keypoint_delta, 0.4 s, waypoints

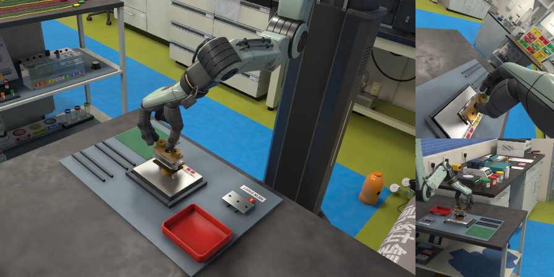R -72 525 765, 0 100 0, -89 0 46, 29, tips 19 32 149, 31 80 150, 8 80 150, -13 48 80. Base. Camera 641, 4 56 83, 100 -8 0

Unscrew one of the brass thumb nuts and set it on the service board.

R500502500487499508514499494t500507500i500490500m500492500r500500500 B500500500
